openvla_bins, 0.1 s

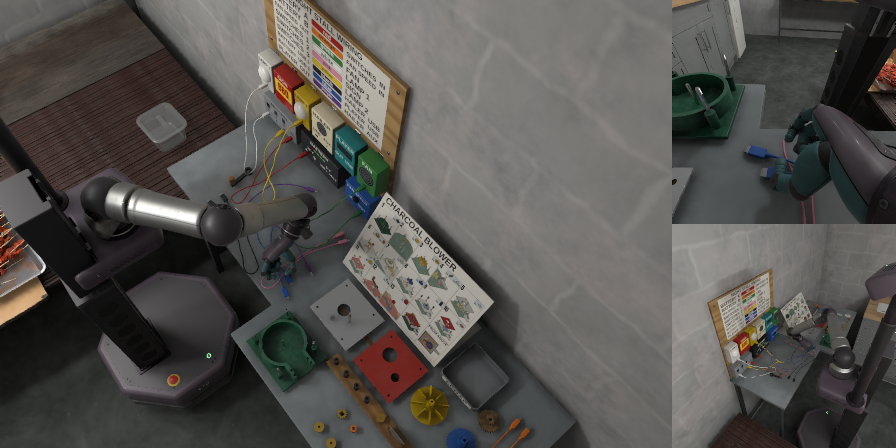R -166 163 1754, 14 88 46, -94 26 -22, 13, tips 17 27 106, 17 67 108, 6 43 74, -10 40 66, -21 39 60. Base. Camera 1634, 1 -50 -87

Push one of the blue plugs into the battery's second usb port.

132 136 129 128 127 126 35 128 128 128 128 128 128 128 128 128 128 128 128 128 128 128 128 128 128
